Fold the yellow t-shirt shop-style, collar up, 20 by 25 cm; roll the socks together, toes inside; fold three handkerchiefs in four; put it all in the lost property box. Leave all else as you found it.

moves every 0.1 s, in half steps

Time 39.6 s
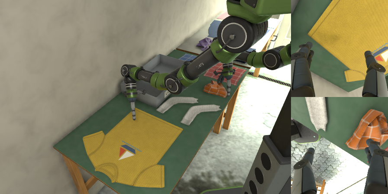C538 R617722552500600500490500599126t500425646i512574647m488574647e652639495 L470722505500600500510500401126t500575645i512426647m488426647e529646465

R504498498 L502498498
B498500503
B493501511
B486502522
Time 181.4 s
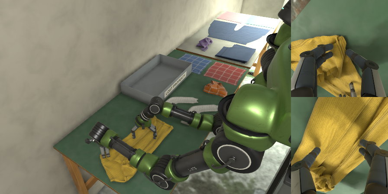C538 R485743470500600500600500503100t500441645i512558647m488558647e585701447 L434741443501600500476500597032t500525645i512476647m488476647e510692378

hold
hold
Rt500499500
hold
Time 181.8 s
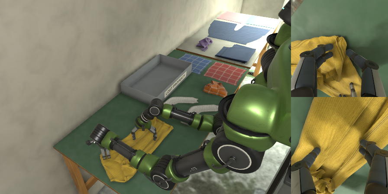C538 R485746470500600500600500502100t500441645i512558647m488559647e586701447 L435744443500600500476500597032t500525645i512476647m488476647e511692378

Rm500499500
Lt500495500i500505500m500505500
hold
Li500505500m500505500
Ri500500499 Lt500495500i500505500m500505500
Lt500495500i500505500m500505500
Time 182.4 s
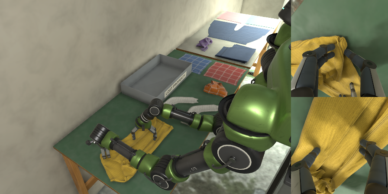C538 R485746470500600500600500502100t500441645i512558647m488559646e585701447 L435744443500600500476500597021t500520645i512481647m488482647e511692378

Lt500495500i500505500m500505500
Ri500499500m500498500 Lt500495500i500505500m500505500
Lt500495500i500505500m500505500
Lt500495500i500505500m500505500
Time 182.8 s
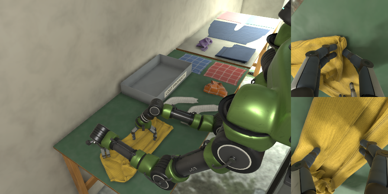C538 R485746470500600500600500502100t500441645i512558646m488558646e586702447 L435744443500600500476500597011t500514645i512486647m488486647e511692378

Ri500499501 Lt500495500i500506500m500506500
Lt500495500i500506500m500506500
Lt500495500i500506500m500506500
Lt500494499i500507499m500507499
Rm500498501 Lt500498499i500508499m500508499
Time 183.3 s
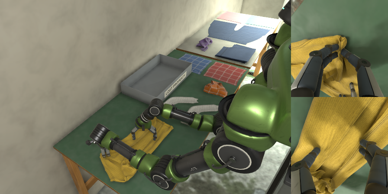C538 R485746470500600500600500502100t500441645i512558647m488558646e586702447 L435744443500600500476500597002t500510647i512491648m488492648e511692378

Li500509499
Lt500486494i500512495m500512495
Lt500474486i500519489m500519489
Lt500465479i500525484m500526484
hold
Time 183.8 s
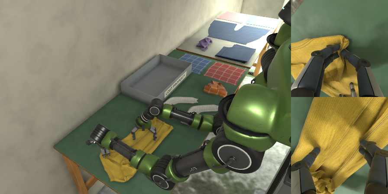C538 R485746470500600500600500502100t500441645i512558647m488558647e585701447 L435744443500600500476500597000t500509646i512495647m488495647e511692378

Lt500468480
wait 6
Rm500498500
hold
hold
hold
L507486493
L513474488
L520470481
L522474481
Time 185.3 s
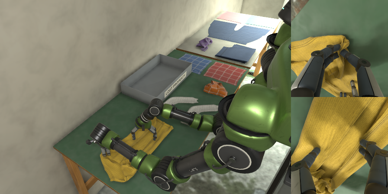C538 R485746470500600500600500502100t500441645i512558647m488558646e585701447 L436741442500600500476500597000t500509646i512495647m488495647e512693377

L523484479
L523492479
L525496479
L525500479
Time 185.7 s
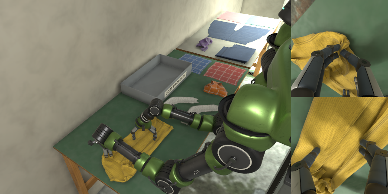C538 R485746470500600500600500502100t500441645i512558647m488558646e585701447 L439739438500600500476500597000t500509646i512495647m488495647e515696374

L525502479
L524504481
L522506481
L522510483
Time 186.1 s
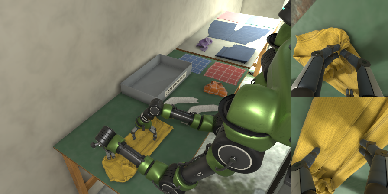C538 R485746470500600500600500502100t500441645i512558647m488558646e585701447 L443739435500600500476500597000t500509646i512495647m488495647e519698371

L520514485
L519516488
L513512490
Rm500499501
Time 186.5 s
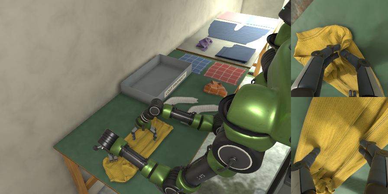C538 R485746470500600500600500502100t500441645i512558647m488558646e585701447 L446742433500600500476500597000t500509646i512495647m488495647e522700369

hold
hold
hold
L497502504
L489504509
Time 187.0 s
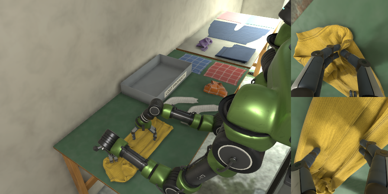C538 R485746470500600500600500502100t500441645i512558647m488558647e585701447 L446743433500600500476500597000t500509646i512495647m488495647e522700369

Rm500498500 L483504512
L482504514
Rt500500501 L487502510
hold
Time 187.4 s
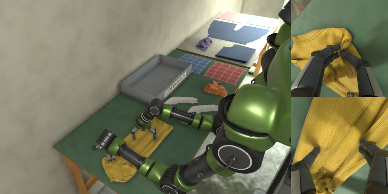C538 R485746470500600500600500502100t500441646i512558647m488558647e585701447 L443743435501600500476500597000t500509646i512495647m488495647e519699371

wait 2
Rt500501500i500498500m500498500
Rt500506501i500494501m500495501
Rt500510501i500491501m500491501 Lt500473484i500519489m500520489
Rt500510501 L500500502t500495494i500499496m500499496
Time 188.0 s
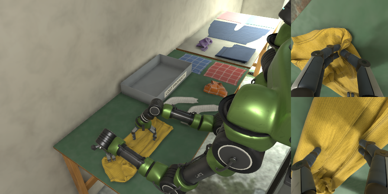C538 R485745470500600500600500502097t500443646i512556647m488557647e585701447 L443743435500600500476500597000t500509646i512495647m488495647e519699371

Rt500506500m500494500 Lt500521500i500478500m500476500
Lt500528500i500472500m500468499
Rt500501499i500498500 L500500500t500534501i500470501m500467500
Rt500500499 L500500500t500518500m500482500
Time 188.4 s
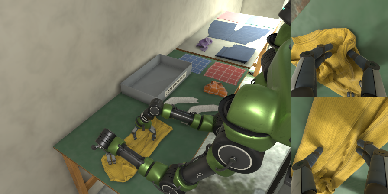C538 R485745470500600500600500502086t500448646i512551647m488551647e585701447 L443744435500600500476500597046t500533646i512471647m488468647e519698371

Rm500499500 Lt500507500i500491500m500493500
hold
L502492500t500499500m500501500
L502478498
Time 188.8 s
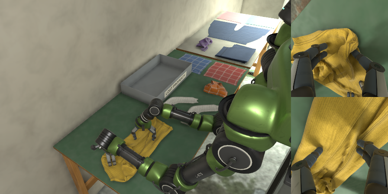C538 R485745470501600500600499502086t500448646i512551647m488551647e585701447 L442743435500600500476500597061t500540645i512462647m488461647e519698371

Rt500499500 L501460494500498500500
L503440490500496500500
L505428489
Ri500499500 L509428489498496500500
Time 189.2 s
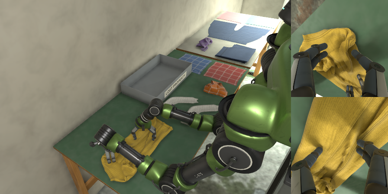C538 R485745470501600500600499502087t500447646i512551647m488551647e585701447 L443734434500600501474500597061t500539645i512462647m488462647e518698371

L514436486502492502500
L524450481506488503500
L539462473513484506500
L554470467515482506500
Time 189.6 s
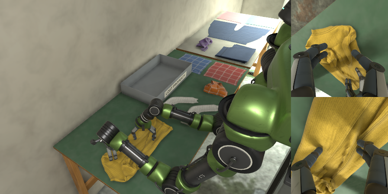C538 R485745470501600500600499502087t500447646i512551647m488551647e585701447 L445727431498600503469496595061t500539645i512462647m488462647e521700369

L568476461517480506500
L575478456517480506500
L577482456517480508500
L577488458517480508500
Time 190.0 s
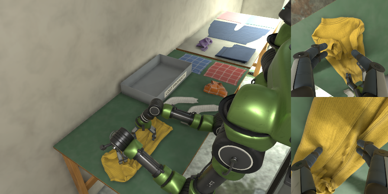C538 R485745470501600500600499502087t500447646i512551647m488551647e585701447 L458723424493599514458484589061t500539645i512462647m488462647e534706361

L572494462517482508500
L568502467515488506500
L567510473513496506500
L568518477513500506500
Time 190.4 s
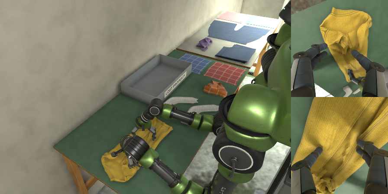C538 R485745470500600500600500502087t500447646i512551647m488551647e585701447 L467723419488597521453476585061t500539645i512462647m488462647e549708352

L566524479513500506500
L562530482513500506500
L555534487513500508500
L543536492513500508500
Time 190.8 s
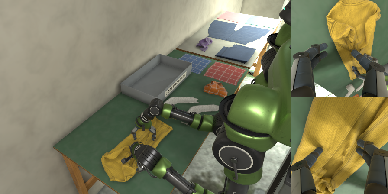C538 R485745470500600500600500502087t500447646i512551647m488551647e585701447 L478728416484594529454467583061t500539645i512462647m488462647e563708343

L529530494511500507500
L516518498
hold
hold
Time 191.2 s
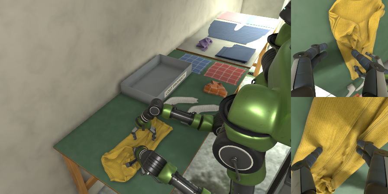C538 R485745470500600500600500502087t500447646i512551647m488551647e585701447 L481731416482593532455463581061t500539645i512462647m488462647e570707339

L502500500
hold
L502502500
L500514502504500501500
L499526504506500503500
L497534506509500505500
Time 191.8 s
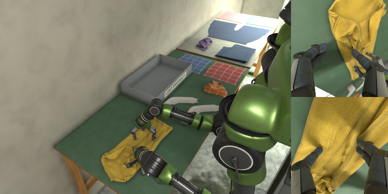C538 R485745470500600500600500502087t500447646i512551647m488551647e585701447 L481732416482593533455462581061t500539645i512462647m488462647e571707339

L491530509
L480520517504500503500
L467508526
L453496538
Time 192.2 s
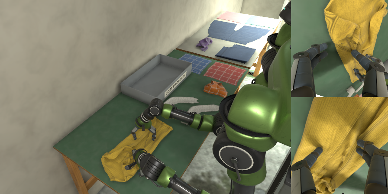C538 R485745470500600500600500502087t500447646i512551647m488551647e585701447 L478737419480591537456458580061t500539645i512462647m488462647e569707339

L443492546
L440486548
L440484550
L442482550
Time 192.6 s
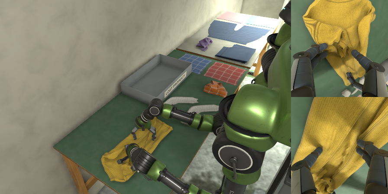C538 R485745470501600500600499502087t500447646i512551647m488551647e585701447 L468736426480591537456458580061t500539645i512462647m488462647e559709346

Ri500499500 L442484548
L440490548
L438494548
L439498546
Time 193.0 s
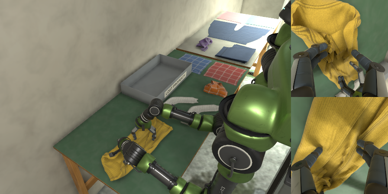C538 R485745470500600500600500502087t500447646i512551647m488551647e585701447 L458734434480591537456458580061t500539645i512462647m488462647e548708353

L441500544
L447506539500500500500
L452510536498500498500
L458516534496500499500
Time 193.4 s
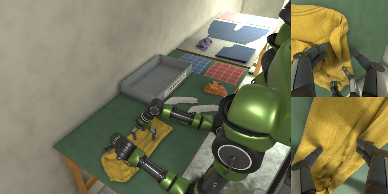C538 R485745470500600500600500502087t500447646i512551647m488551647e585701447 L449735441480591536456459580061t500539645i512462647m488462647e539707359

L463518529496500497500
L469518524494500497500
L476514519494500497500
L482502514489500495500
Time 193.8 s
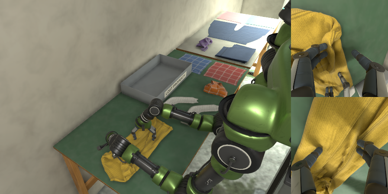C538 R485745470500600500600500502087t500447646i512551647m488551647e585701447 L444738445482592534455462581061t500539645i512462647m488462647e532704364

L487490508485500492500
L488470504481500490500
L492458499478500489500
L492444497478500489500
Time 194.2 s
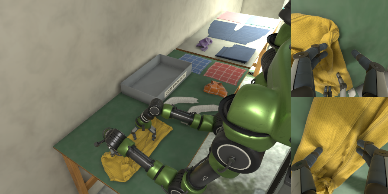C538 R485745470500600500600500502087t500447646i512551647m488551647e585701447 L441735446487596525454472584061t500539645i512462647m488462647e526702368

L492436497480498488500
L496450497485498492500
hold
hold
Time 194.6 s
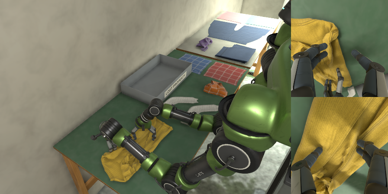C538 R485745470500600500600500502087t500447646i512551647m488551647e585701447 L440727446491598516452482586061t500539645i512462647m488462647e521699373

hold
hold
hold
L516496486496504499500t500492500i500505500m500508500
L530496470494506497500t500490500m500510500
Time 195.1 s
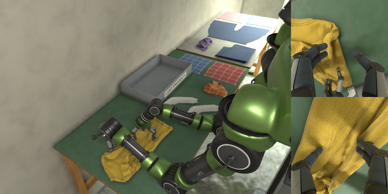C538 R485745470500600500600500502087t500447646i512551647m488551647e585701447 L441727445492599515452483586059t500538645i512462647m488463647e521699373

L545494456491506495500t500495500i500505500m500505500
L548494451489506493500t500495500i500505500m500505500
L550494451489506493500i500506500
L548494451487506494500i500503499
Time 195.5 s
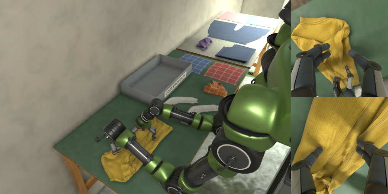C538 R485745470500600500600500502087t500447646i512551647m488551647e585701447 L448726438495599510455489589044t500530645i512469647m488471647e525701370

L548494451489506493500t500490497i500508498m500508498
L548494451489506493500t500499500i500502500m500501500
L550494451489506493500
L548494453489506495500m500497501
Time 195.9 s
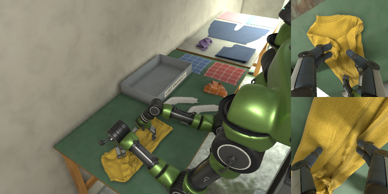C538 R485745470500600500600500502087t500447646i512551647m488551647e585701447 L455725430499600504458496591036t500527645i512473646m488474646e529703366

L534494465492504497500t500503501
hold
L507498493t500501500
hold
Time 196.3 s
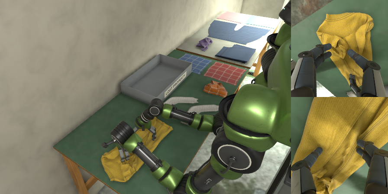C538 R485745470500600500600500502087t500447646i512551647m488551647e585701447 L460725425500600500459500591040t500529646i512472647m488472647e532704364

hold
hold
Rt500499500i500501500m500501500 L513508510508498503500
Rt500495500i500504500m500505500 L525520519517494508500
Rt500491500i500509500m500509500 L533528524524492513500
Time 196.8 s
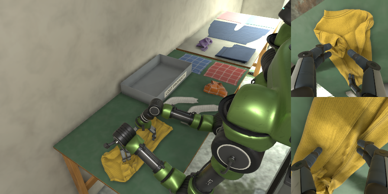C538 R485745470500600500600500502089t500446646i512552647m488552647e585701447 L461726427499600504459496591040t500529645i512472647m488472647e534705363

Rt500491500i500510500m500510500 L533532522526490515500
Rt500492500i500509500m500509500 L527532519528490515500
Rt500494499i500507499m500506499 L520534514528490515500
Rm500505499 L511538507524492513500
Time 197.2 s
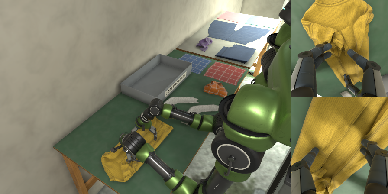C538 R485746470500600500600500502109t500436646i512562647m488562647e585701447 L465732430489597520454477586040t500529645i512472647m488472647e544708356

L506542503519496510500
L502542502515498508500
Rm500501500 L500536502515500508500
Rt500500501 L496524502
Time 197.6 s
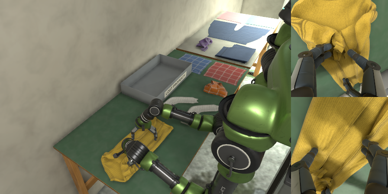C538 R485746470500600500600500502112t500435645i512564646m488564646e585701447 L465738431485595529454467583040t500529645i512472647m488472647e550708351

Rt500501500i500500501 L491512507
Rm500499500 L483502512
Rt500503501i500497501m500497501 L474498519
Rt500508502i500493501m500494501 L467498524
